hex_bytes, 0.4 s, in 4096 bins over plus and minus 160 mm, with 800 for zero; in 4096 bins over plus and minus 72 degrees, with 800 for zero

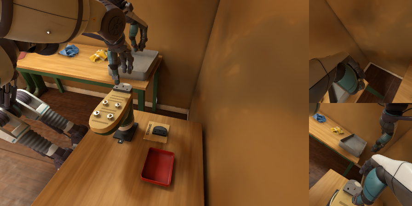R -122 293 536, -1 100 0, 22 0 98, 76, tips 21 10 154, 30 106 155, 6 106 154. L -70 244 734, 0 100 1, -64 1 -77, 7, tips 20 -42 153, 34 -67 154, 9 -71 154. Camera 632, 3 64 77, 100 -5 0

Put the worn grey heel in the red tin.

7F57F784E8008008005C18008008008008008008008008008037FB801800800800FFF800800800800800800800800800
